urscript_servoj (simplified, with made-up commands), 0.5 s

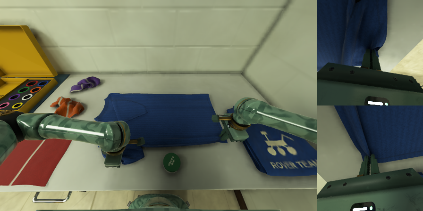R joints 63 68 -71 122 101 -100 -7, 396 -311 815, -1 0 -100, 100 1 -1, 6. L joints 77 39 -96 136 109 -127 54, 306 174 816, -1 22 -97, -100 -2 1, 3. Torso joints 269. Base. Head 0 49. Camera 172 0 1301, 66 0 -75, 0 -100 0
right: servoj([1.0948, 1.1884, -1.2450, 2.1266, 1.7595, -1.7471, -0.1240])
right: rq_move(242)
left: servoj([1.3391, 0.6812, -1.6807, 2.3651, 1.9061, -2.2105, 0.9397])
left: rq_move(247)
set_torso([0.269])
set_base([0.000, 0.000, 0.0000])
set_head([-0.0004, 0.8492])

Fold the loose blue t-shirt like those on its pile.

right: servoj([1.1098, 1.1859, -1.2413, 2.1250, 1.7788, -1.7640, -0.1183])
right: rq_move(238)
left: servoj([1.4062, 0.6811, -1.6787, 2.3896, 1.9705, -2.2161, 0.9643])
left: rq_move(252)
set_base([0.000, 0.000, 0.0001])
set_head([-0.0019, 0.8490])
